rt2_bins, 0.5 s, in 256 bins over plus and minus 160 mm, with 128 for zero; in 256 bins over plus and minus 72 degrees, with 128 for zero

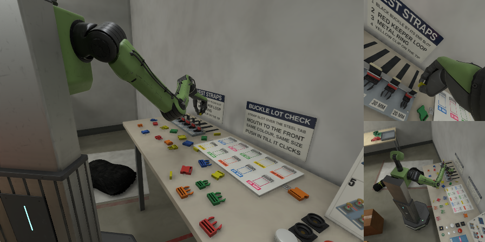R 555 -474 139, 0 -6 -100, 55 -84 5, 3, tips 15 36 124, 24 54 125, 6 54 125, -10 43 56. Base. Camera -515 -465 439, 94 9 -32, 10 -99 1

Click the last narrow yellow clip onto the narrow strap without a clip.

0 127 127 113 128 128 129 255 128 128 128 128 128 128 128 128 128 128 128 128 128 128 128
